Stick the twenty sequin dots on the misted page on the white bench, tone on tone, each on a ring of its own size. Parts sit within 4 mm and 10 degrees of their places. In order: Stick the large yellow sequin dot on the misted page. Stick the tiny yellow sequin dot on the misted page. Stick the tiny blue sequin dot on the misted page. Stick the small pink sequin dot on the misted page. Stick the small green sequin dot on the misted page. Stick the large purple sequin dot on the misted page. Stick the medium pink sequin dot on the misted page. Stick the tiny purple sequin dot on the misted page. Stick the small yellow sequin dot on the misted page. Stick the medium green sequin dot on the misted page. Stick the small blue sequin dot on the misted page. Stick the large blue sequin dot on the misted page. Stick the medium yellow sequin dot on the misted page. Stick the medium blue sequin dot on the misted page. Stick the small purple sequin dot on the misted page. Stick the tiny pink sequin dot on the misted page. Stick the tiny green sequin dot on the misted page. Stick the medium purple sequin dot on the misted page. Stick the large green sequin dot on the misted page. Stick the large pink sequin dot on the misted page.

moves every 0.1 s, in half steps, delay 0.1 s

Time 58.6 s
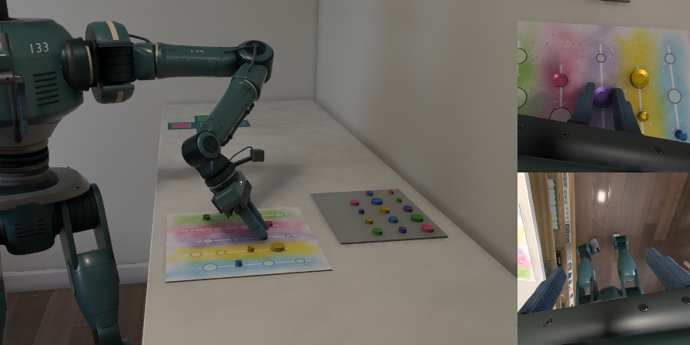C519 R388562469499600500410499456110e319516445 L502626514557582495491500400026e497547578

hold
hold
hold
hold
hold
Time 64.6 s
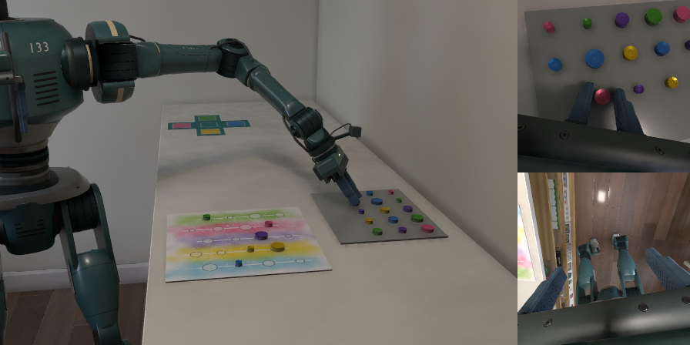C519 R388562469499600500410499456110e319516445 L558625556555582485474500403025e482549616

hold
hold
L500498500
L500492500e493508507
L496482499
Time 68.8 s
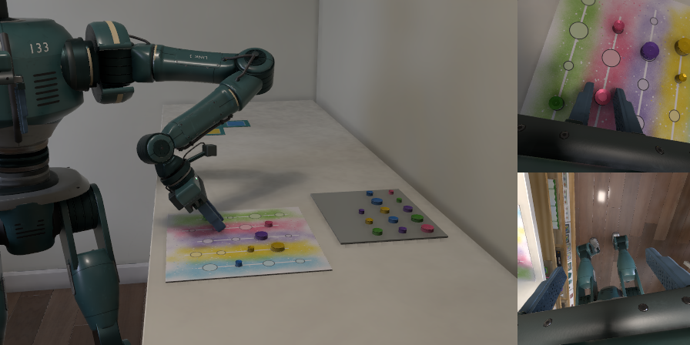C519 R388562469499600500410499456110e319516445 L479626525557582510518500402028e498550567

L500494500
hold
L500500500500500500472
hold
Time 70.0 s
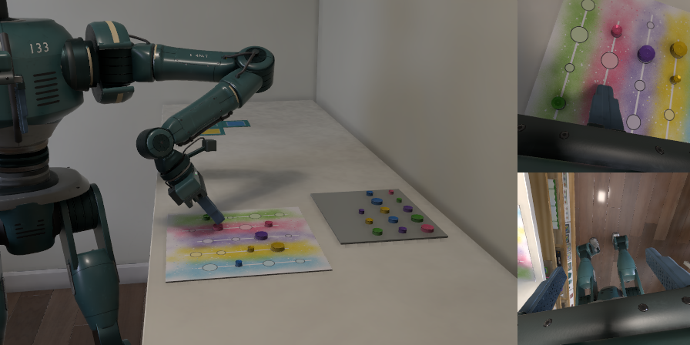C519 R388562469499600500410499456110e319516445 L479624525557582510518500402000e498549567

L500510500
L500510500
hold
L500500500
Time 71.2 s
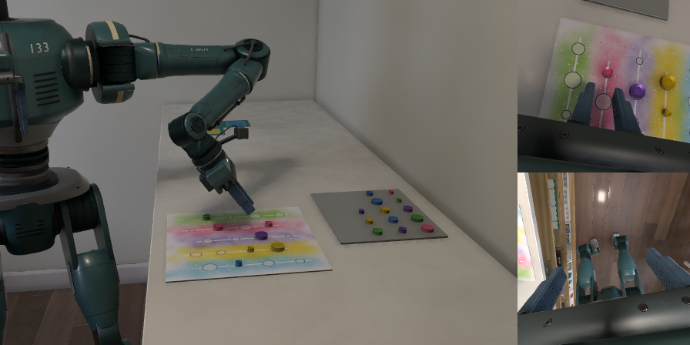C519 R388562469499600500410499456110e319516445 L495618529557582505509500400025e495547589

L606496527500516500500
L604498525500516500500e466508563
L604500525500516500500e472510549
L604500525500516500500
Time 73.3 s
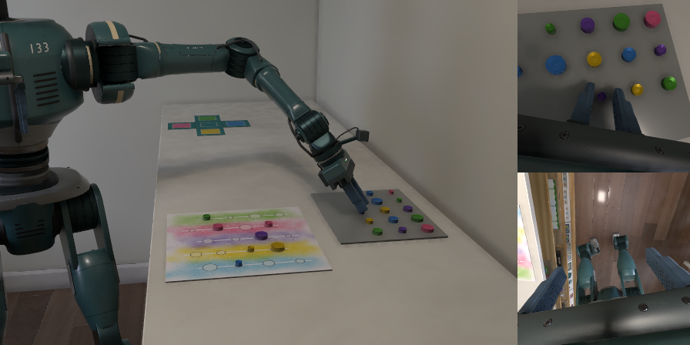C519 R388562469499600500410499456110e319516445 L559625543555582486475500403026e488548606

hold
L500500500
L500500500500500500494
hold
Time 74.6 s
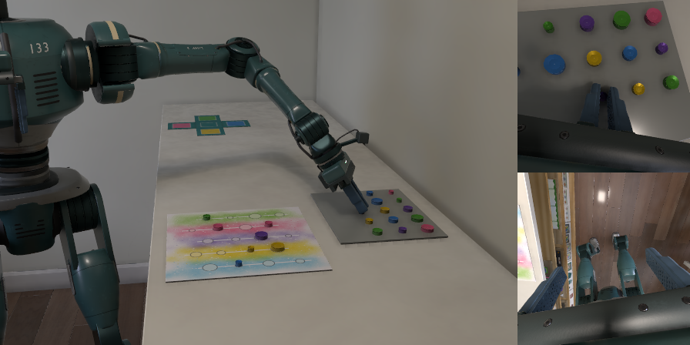C519 R388562469499600500410499456110e319516445 L559625543555582485474500403012e488547605

L489470494500498500500
L473466486
L455474475500498500500e490508512
L437486466500496500500
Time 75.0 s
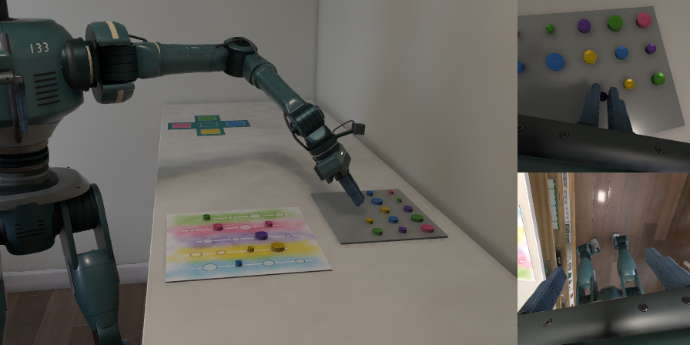C519 R388562469499600500410499456110e319516445 L555619541555582486475500403012e487547608

L424492456
L417496451500496500500
L412498450500496500500
L412502450500496500500
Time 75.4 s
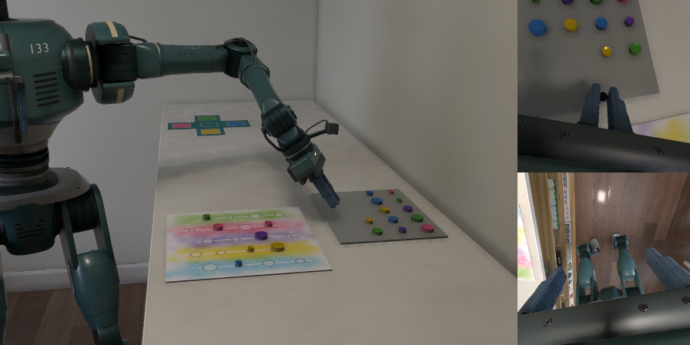C519 R388562469499600500410499456110e319517445 L539618532556582487478500402012e487548608

L413504452500496500500
L413506452500496500500
L421508454500496500500
L430512459
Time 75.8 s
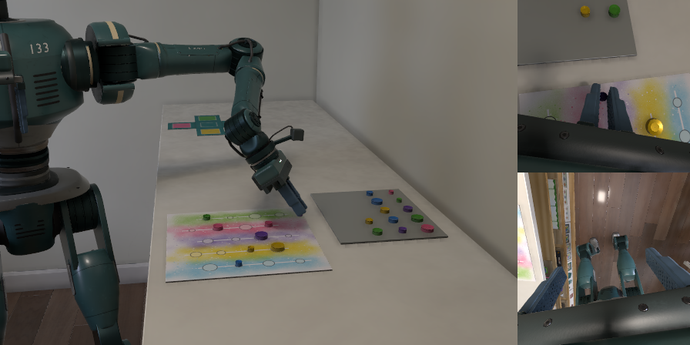C519 R388562469499600500410499456110e319517445 L520618522557582489481500402012e491547600

L448514470500498502500
L466512481e512496465
L484506490e507496483
L495502497e503496493
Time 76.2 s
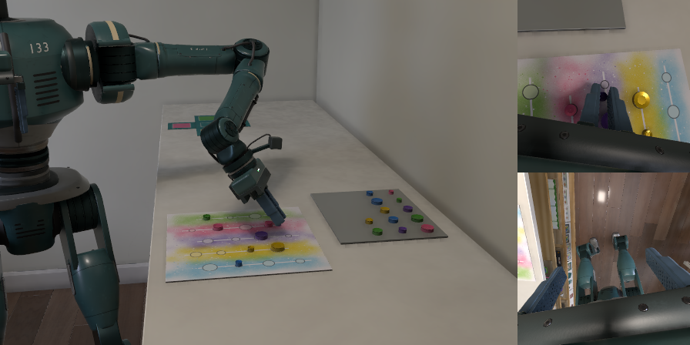C519 R388562469499600500410499455110e319516445 L511621517556582490482500402012e495547591

hold
hold
L520508497
L537516494
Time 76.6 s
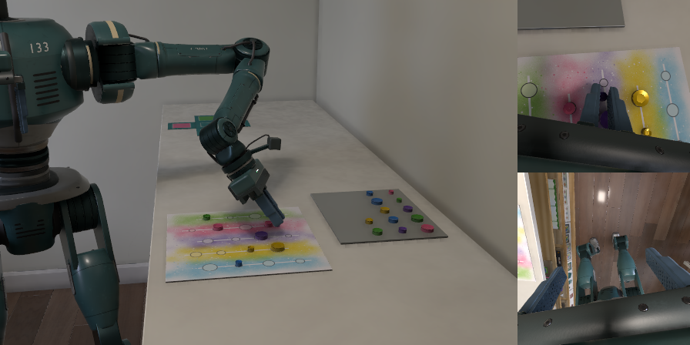C519 R388562469499600500410499456110e319516445 L511621516556582490482500402012e495546590

L534520494
L518518497
L506516499
L500514500500500498510
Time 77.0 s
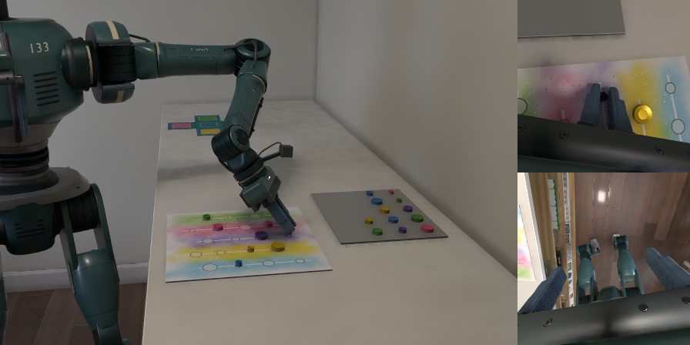C519 R388562469499600500410499456110e319516445 L516625515556582490482500402012e495547588

L500510500500500500508
hold
hold
L500496500
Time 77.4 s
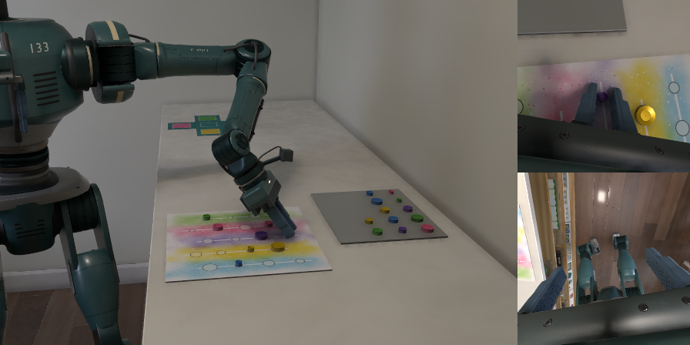C519 R388562469499600500410499456110e319516445 L516627515556582490482500402020e496547587

L500488500
L500478500
hold
L498494500
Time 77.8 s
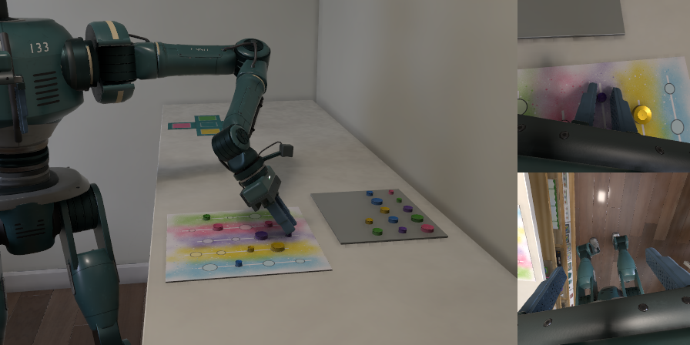C519 R388562469499600500410499456110e319516445 L516624515556582490482500402020e495547588

hold
L500500500500500500480
hold
hold
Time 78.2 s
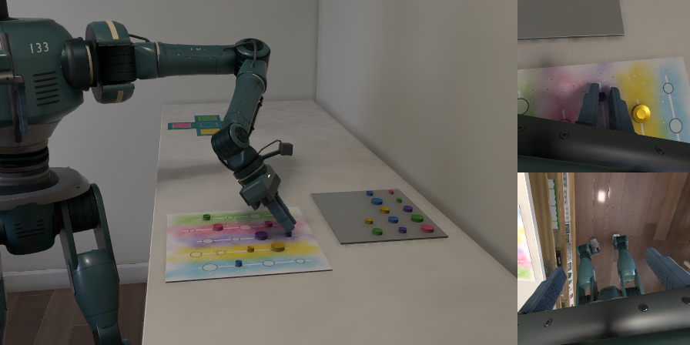C519 R388562469499600500410499456110e319516445 L516623515556582490482500402010e495547589

hold
hold
hold
L500502500
L500506500
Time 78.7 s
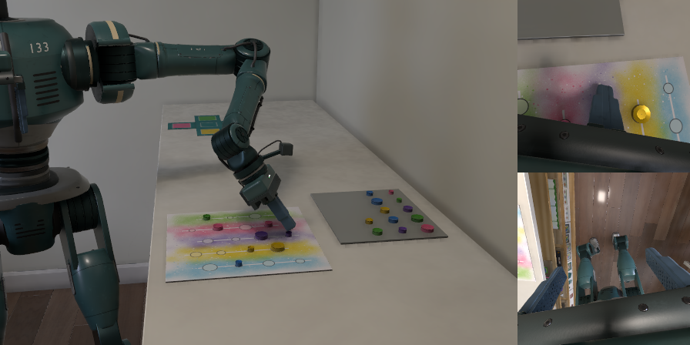C519 R388562469499600500410499456110e319516445 L516624515556582490482500402000e495547589

L500508500
L500510500
L500510500
L500510500
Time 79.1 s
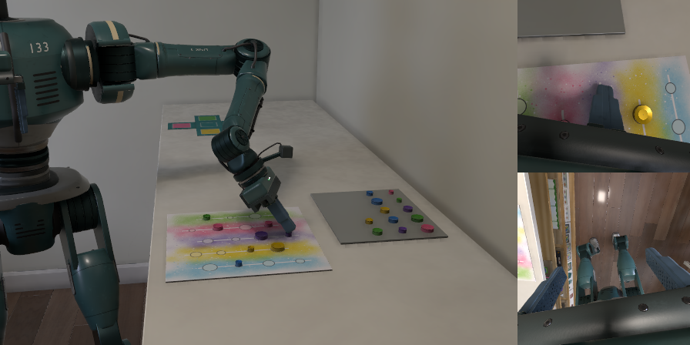C519 R388562469499600500410499456110e319516445 L516625515556582490482500402000e495547588

L500504500500500500500
L500492500
L509476503
L521464507
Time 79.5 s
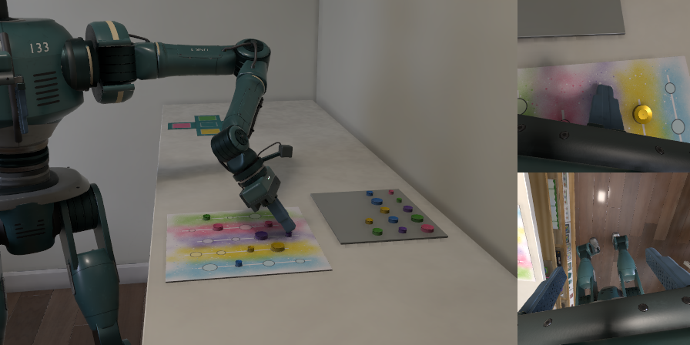C519 R388562469499600500410499456110e319516445 L516624515557582490482500402000e495547588

L541468515500502500529
L562478522500504500500
L580488529500504500500
L592492531500504500500
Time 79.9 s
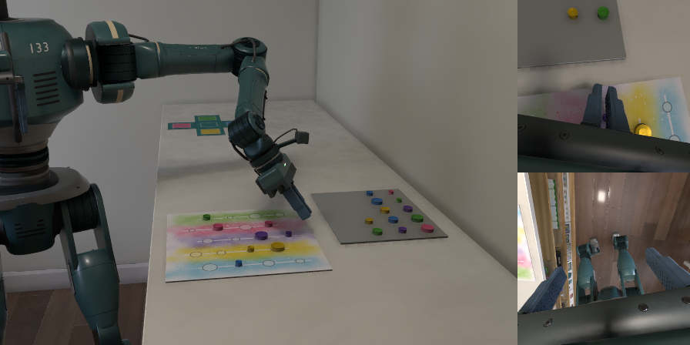C519 R388562469499600500410499456110e319516445 L527618519556582489480500402012e493546595

L599496534500506500500
L599500534500506500500
L595504535500504500500
L586506530500504500500
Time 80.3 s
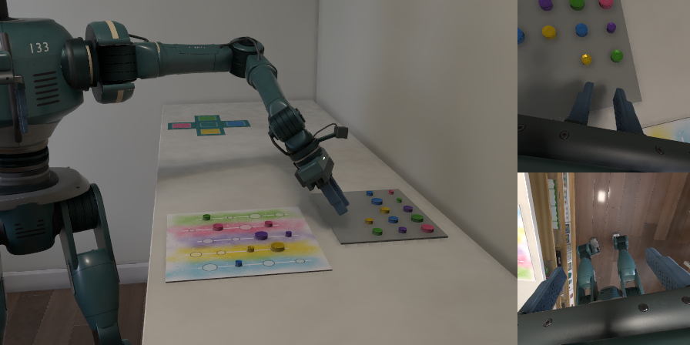C519 R388562469499600500410499456110e319516445 L545617525556582487477500403029e492547599

L569508523500504498500
L547512514
L526510508500502500500
L511504504
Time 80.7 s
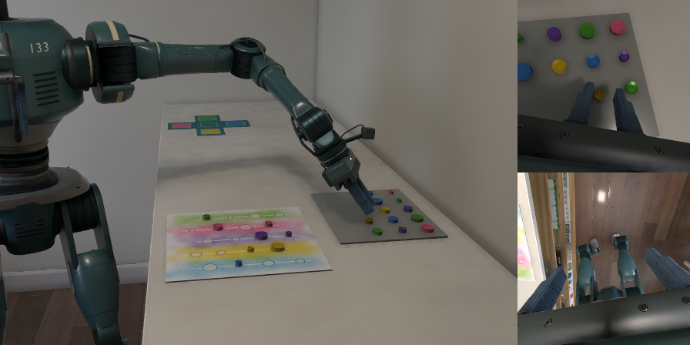C519 R388562469499600500410499456110e319516445 L561620530556582485475500403029e492547597

hold
L500500500
hold
L500508498
L498522498
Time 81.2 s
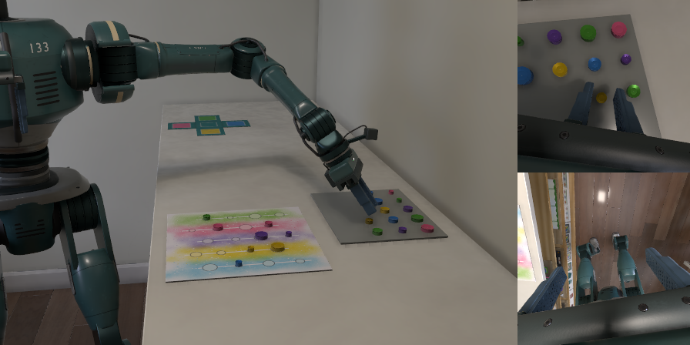C519 R388562469499600500410499456110e319516445 L561620530555582485474500403029e493547597

L498530498
L500526498
L500514500
L500506500
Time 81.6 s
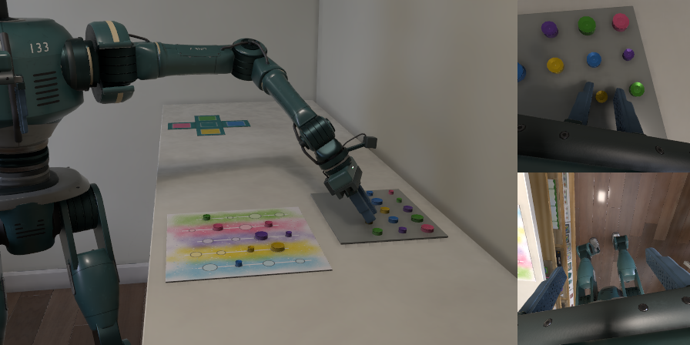C519 R388562469499600500410499456110e319516445 L561625530555582485474500403029e493547595

hold
hold
L500500500500500500495
hold
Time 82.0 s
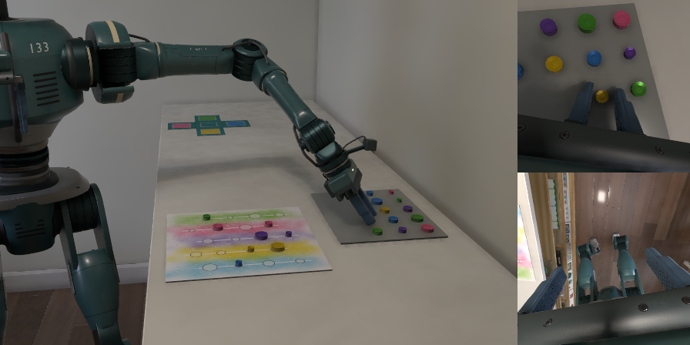C519 R388562469499600500410499456110e319516445 L561626530555582485474500403029e493547594

hold
hold
L500500500500500500486
hold
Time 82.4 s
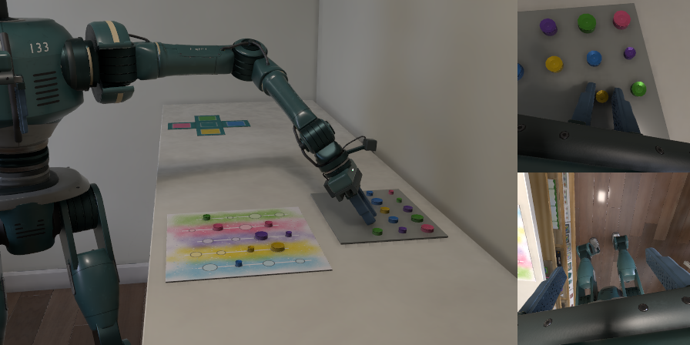C519 R388562469499600500410499456110e319516445 L561626530555582485474500403020e493547594

hold
hold
L500496500
L500488500
L493476497
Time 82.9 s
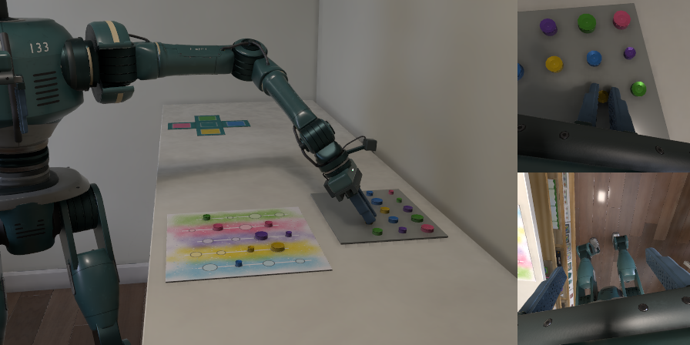C519 R388562469499600500410499456110e319516445 L561625530555582485474500403015e493547594

L481468493
L459470485
L439480476
L424490468
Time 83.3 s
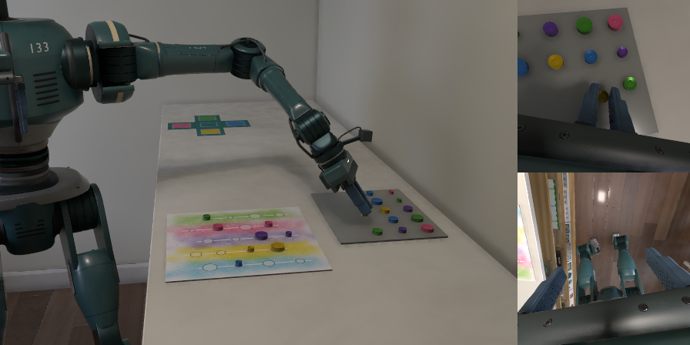C519 R388562469499600500410499456110e319516445 L557620528555582485474500403015e492547597

L411496464
L405498463
L402498462500500500500
L404498461
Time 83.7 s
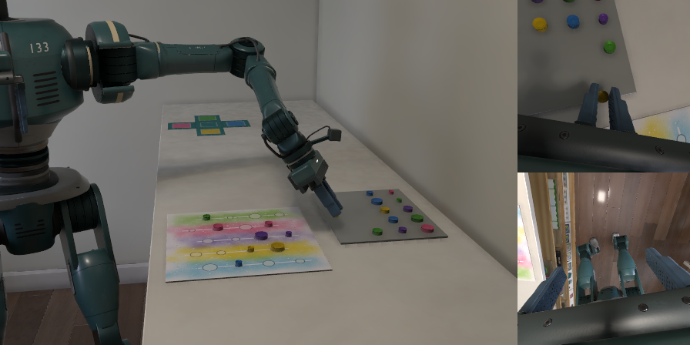C519 R388562469499600500410499456110e319516445 L539618521556582485474500403015e492547598

L404500459
L402502460
L404502461e518500448
L404504461e518498438
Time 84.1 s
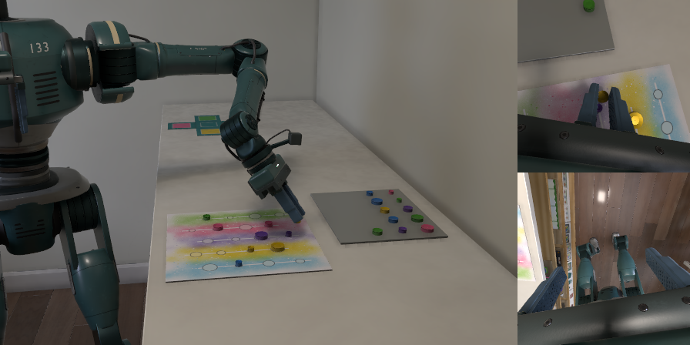C519 R388562469499600500410499456110e319516445 L518618513556582485474500403015e494547592

L404504459
L402506462
L402506462
L407508463500500500500
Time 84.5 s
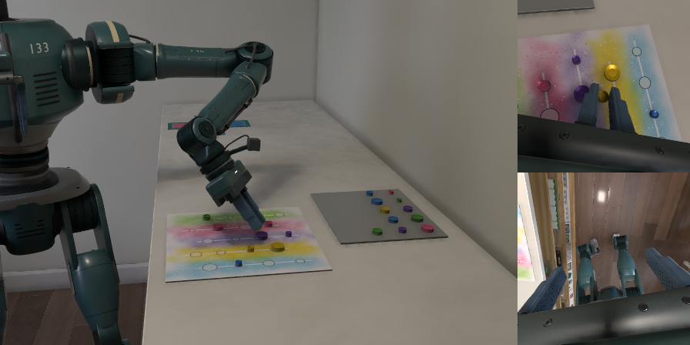C519 R388562469499600500410499456110e319516445 L497618505556582485474500403015e497548577

L415510466e499510407
L433510473
L454510481
L474508490
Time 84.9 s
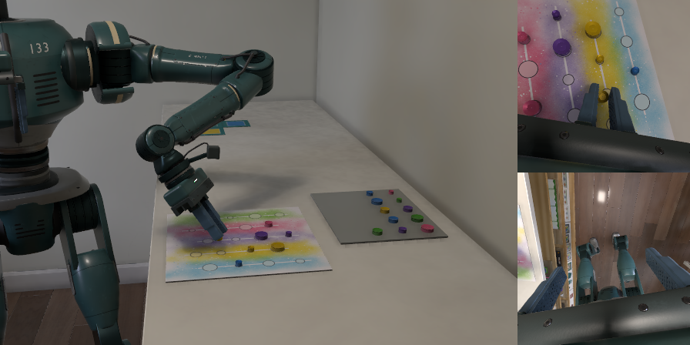C519 R388562469499600500410499456110e319516445 L480620499556581485474500403015e497550559

L489504496
hold
hold
L522508498
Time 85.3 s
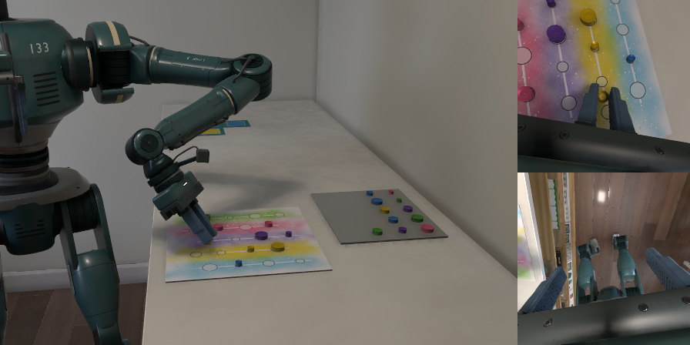C519 R388562469499600500410499455110e319516445 L476621497556582485474500403015e497551555

L540514495
L536518496
L518516497
L506516499
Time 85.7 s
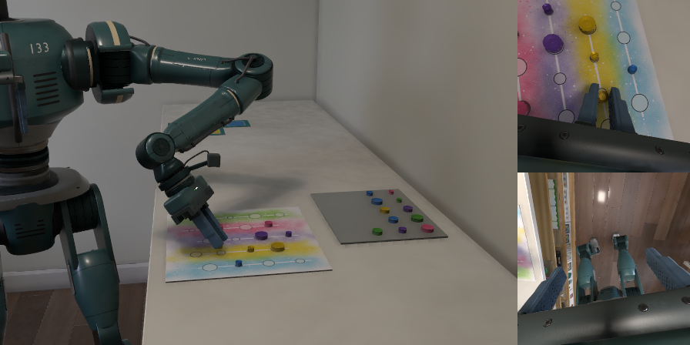C519 R388562469499600500410499456110e319517445 L482624497556582485474500403015e497552558

L502516500500500500510
L500510500500500500508
hold
hold
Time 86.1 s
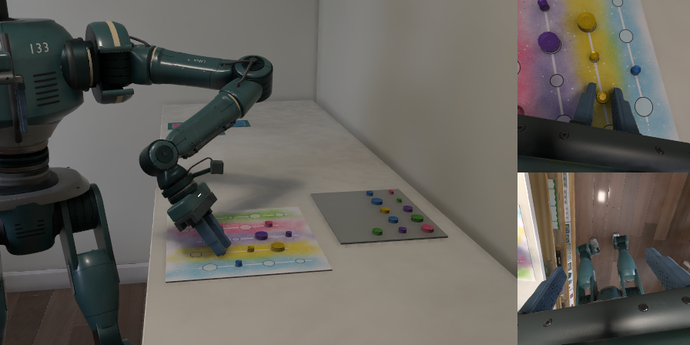C519 R388562469499600500410499456110e319517445 L483627497556582485474500403024e497553558

L500498500
L500488500
L500478500500500500477
L500482500
hold
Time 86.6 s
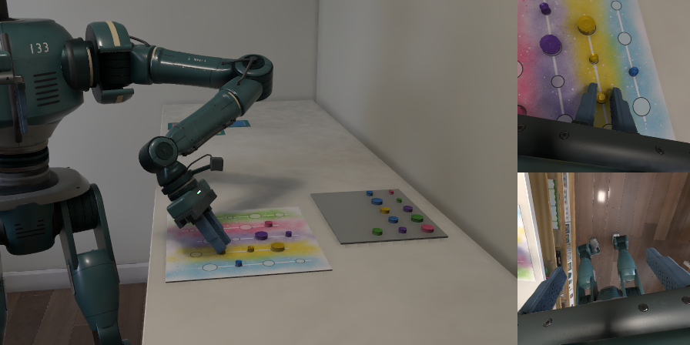C519 R388562469499600500410499456110e319517445 L483625496556582485474500403019e497552558

hold
hold
L500504500
L500508500
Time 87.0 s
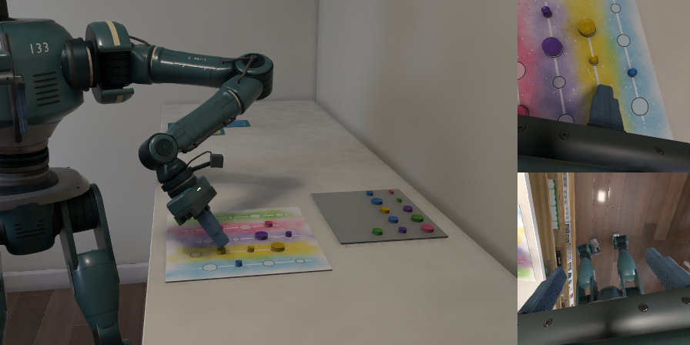C519 R388562469499600500410499456110e319517445 L483623497556582485474500403000e497552559

L500512500
L500510500
L500510500
hold
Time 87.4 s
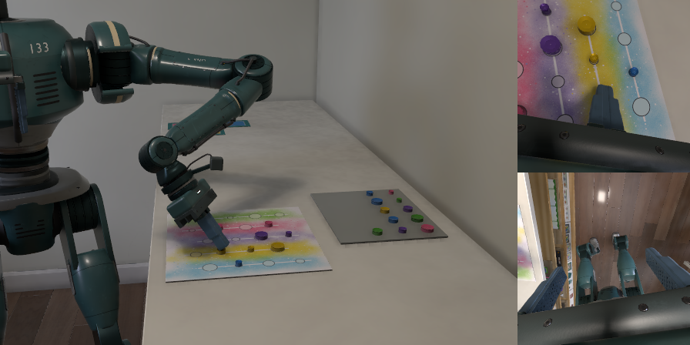C519 R388562469499600500410499456110e319516445 L483625496556581485474500403000e497552558

L500498500
L502486502e501488504
L515472504e503482518
L530468509500500500534e506476536
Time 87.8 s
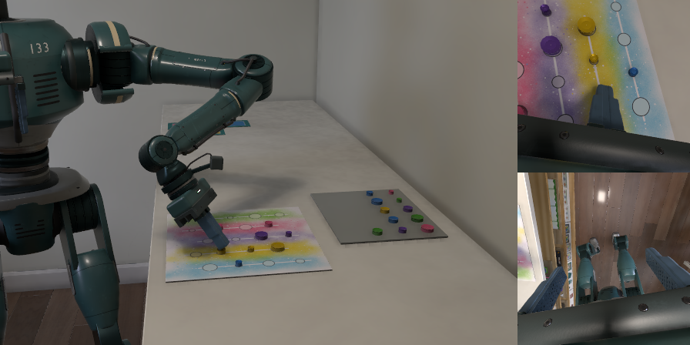C519 R388562469499600500410499456110e319516445 L483624496556582485474500403000e497552558

L555476515
L576486520
L591492525
L600492528
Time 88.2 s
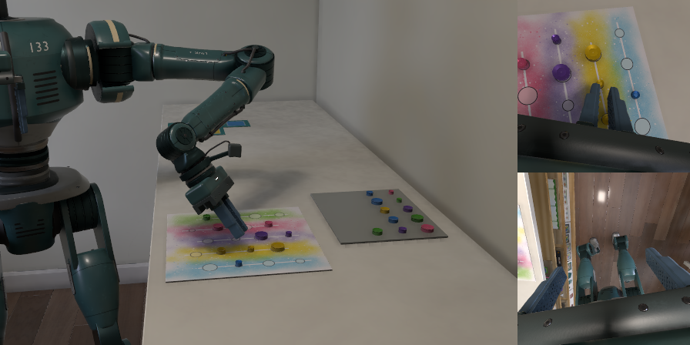C519 R388562469499600500410499456110e319516445 L493619499556582486474500403017e498548568

L606494529
L606496527
L604496527
L604498529500500500500
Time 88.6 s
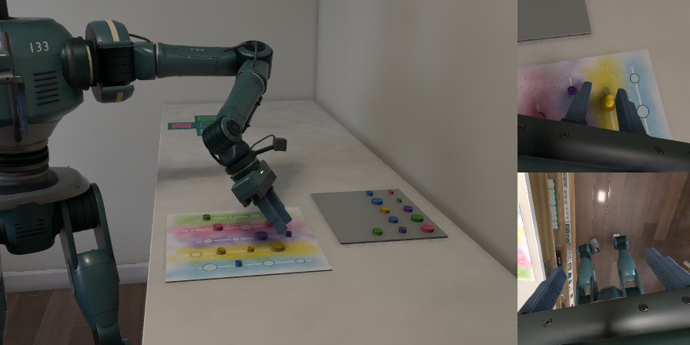C519 R388562469499600500410499456110e319516445 L515618505556582485474500403034e497547582

L604500529
L604502529
L604504527
L604504527
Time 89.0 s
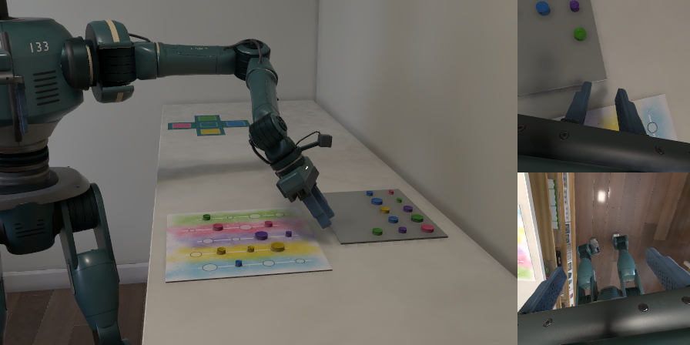C519 R388562469499600500410499456110e319516445 L538618510556582485474500403034e495547588

L595506525
L583508523
L559508514e506496485
L538508510500500500500
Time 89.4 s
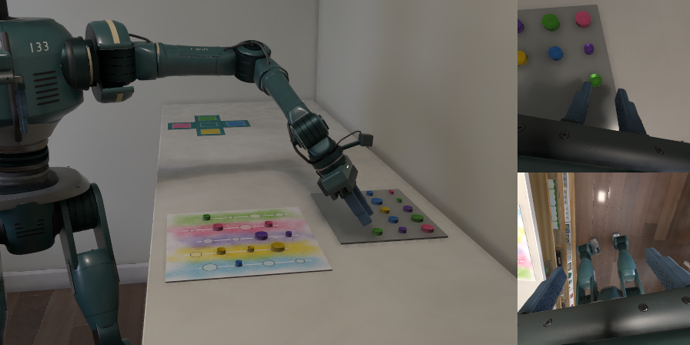C519 R388562469499600500410499456110e319516445 L558619515556582485474500403034e496547586

L519504503
hold
hold
hold
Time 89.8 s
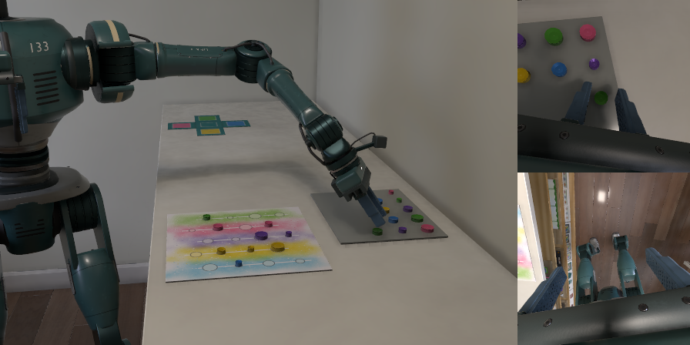C519 R388562469499600500410499456110e319516445 L563620516555582485474500403034e496547584

L498512500
L498526500
L498528500
L500520500
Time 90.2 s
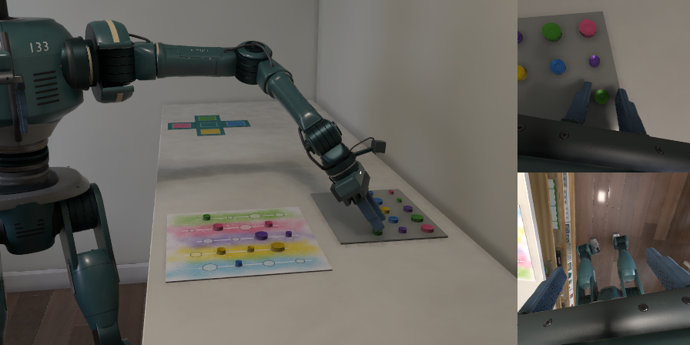C519 R388562469499600500410499456110e319516445 L563624517555582485474500403034e496548583

hold
hold
hold
L500500500500500500495
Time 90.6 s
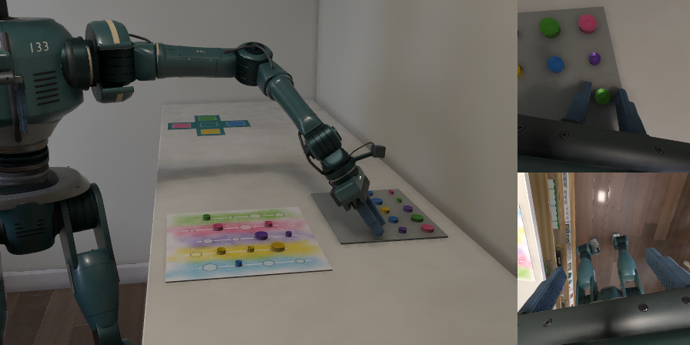C519 R388562469499600500410499455110e319516445 L563625517556582485474500403034e497548583

hold
L500502500
hold
L500500500500500500486
